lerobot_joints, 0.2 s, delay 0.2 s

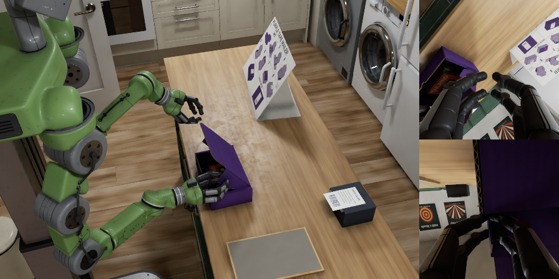R joints -39 -33 19 95 -86 -38 22, 486 -27 982, 99 10 -7, -10 99 4, 0, tips 18 -7 144, 18 5 144, -18 7 144, -18 -6 144. L joints 1 -50 60 114 27 -99 -110, 459 240 1083, 68 6 -73, 53 65 55, 8, tips 18 13 146, 18 -11 146, -18 -12 146, -18 12 146. Torso joints 803. Base. Camera 210 -1060 2112, 17 74 -66, 96 -27 -5
{"right_j1.pos": -38.9, "right_j2.pos": -32.9, "right_j3.pos": 19.3, "right_j4.pos": 95.3, "right_j5.pos": -85.8, "right_j6.pos": -38.3, "right_j7.pos": 22.4, "right_grip.pos": 0, "right_thumb_x.pos": 18.2, "right_thumb_y.pos": -6.8, "right_thumb_z.pos": 143.8, "right_index_x.pos": 18.4, "right_index_y.pos": 5.4, "right_index_z.pos": 144.2, "right_middle_x.pos": -18.4, "right_middle_y.pos": 6.7, "right_middle_z.pos": 144.3, "right_ring_x.pos": -18.4, "right_ring_y.pos": -5.5, "right_ring_z.pos": 143.6, "left_j1.pos": 1.1, "left_j2.pos": -49.6, "left_j3.pos": 60.3, "left_j4.pos": 114.5, "left_j5.pos": 26.6, "left_j6.pos": -98.8, "left_j7.pos": -109.9, "left_grip.pos": 6, "left_thumb_x.pos": 18.2, "left_thumb_y.pos": 12.5, "left_thumb_z.pos": 146.2, "left_index_x.pos": 18.4, "left_index_y.pos": -11.4, "left_index_z.pos": 146.1, "left_middle_x.pos": -18.4, "left_middle_y.pos": -11.6, "left_middle_z.pos": 146.2, "left_ring_x.pos": -18.4, "left_ring_y.pos": 11.6, "left_ring_z.pos": 146.4, "t1.pos": 802.8, "forward.pos": 0.0, "left.pos": 0.0, "turn_left.pos": 0.0}

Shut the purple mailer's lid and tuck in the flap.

{"right_j1.pos": -38.8, "right_j2.pos": -32.7, "right_j3.pos": 19.1, "right_j4.pos": 95.2, "right_j5.pos": -86.2, "right_j6.pos": -38.2, "right_j7.pos": 22.9, "right_grip.pos": 0, "right_thumb_x.pos": 18.2, "right_thumb_y.pos": 16.3, "right_thumb_z.pos": 129.7, "right_index_x.pos": 18.4, "right_index_y.pos": -29.6, "right_index_z.pos": 117.2, "right_middle_x.pos": -18.4, "right_middle_y.pos": -30.3, "right_middle_z.pos": 114.3, "right_ring_x.pos": -18.4, "right_ring_y.pos": 28.3, "right_ring_z.pos": 119.1, "left_j1.pos": 1.0, "left_j2.pos": -46.0, "left_j3.pos": 69.5, "left_j4.pos": 108.2, "left_j5.pos": 36.2, "left_j6.pos": -116.2, "left_j7.pos": -123.0, "left_grip.pos": 3, "left_thumb_x.pos": 18.2, "left_thumb_y.pos": 11.2, "left_thumb_z.pos": 146.7, "left_index_x.pos": 18.4, "left_index_y.pos": -10.7, "left_index_z.pos": 146.5, "left_middle_x.pos": -18.4, "left_middle_y.pos": -11.0, "left_middle_z.pos": 146.6, "left_ring_x.pos": -18.4, "left_ring_y.pos": 10.8, "left_ring_z.pos": 146.8, "t1.pos": 802.8, "forward.pos": 0.1, "left.pos": 0.0, "turn_left.pos": 0.0}
